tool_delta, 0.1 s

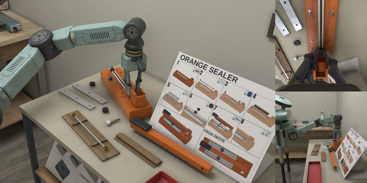R 6 693 1120, 0 100 0, 91 0 41, 26. Base. Camera 1630, 2 53 85, 100 -3 0

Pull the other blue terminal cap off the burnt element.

R500500506500500500499 B500500500
